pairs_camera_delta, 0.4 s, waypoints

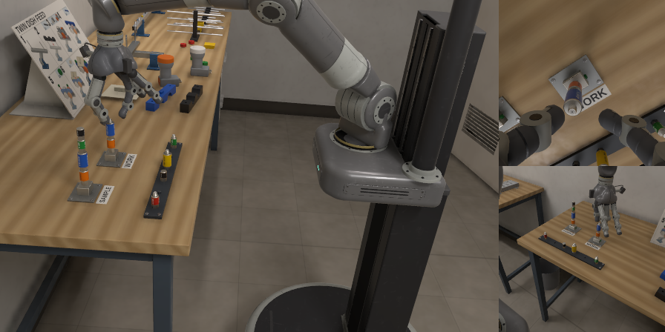R -339 -133 1305, -8 88 48, 60 -34 73, 34, tips 0 -30 176, 30 124 158, 0 28 178, -30 124 157. Base. Camera 1541, 8 -88 -48

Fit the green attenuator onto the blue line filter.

position x=+56 y=-9 z=+28 rotation rx=+4.0 ry=-44.3 rz=-23.9 grip=+1 thumb thumb_x=+0 thumb_y=+0 thumb_z=+0 index index_x=+0 index_y=+2 index_z=-2 middle middle_x=+0 middle_y=+0 middle_z=+0 ring ring_x=+0 ring_y=+0 ring_z=+0 | base forward=+0 left=+0 turn_left=+0.0
